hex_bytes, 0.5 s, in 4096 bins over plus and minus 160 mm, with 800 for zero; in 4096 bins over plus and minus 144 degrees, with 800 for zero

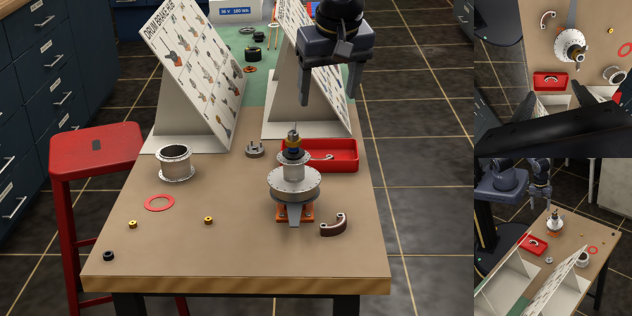R 122 380 890, -8 96 26, -97 -1 -24, 73. Camera 573, -3 48 88, 100 7 0

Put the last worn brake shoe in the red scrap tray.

DAB94DA6B7A88066B456A
